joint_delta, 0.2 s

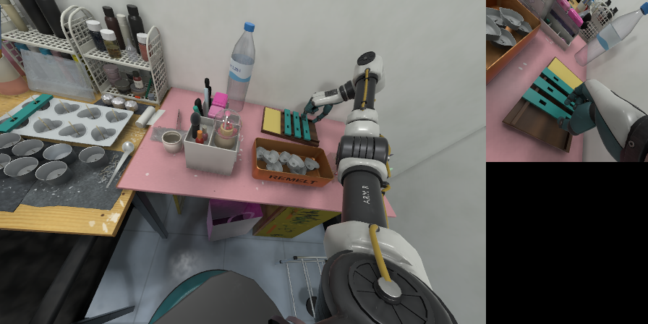R joints 79 66 44 71 -107 -79, 465 -683 67, 7 -6 -100, 71 70 0, 17, tips 15 24 124, 15 69 126, 6 44 74, -10 40 66, -21 39 60. Torso joints 91. Base. Head -38 36. Camera 229 -59 430, 39 -49 -78, -57 -79 21

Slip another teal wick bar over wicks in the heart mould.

R462508505530512496501t500500500i500500500m500499500r500500499l500500500 B500500500
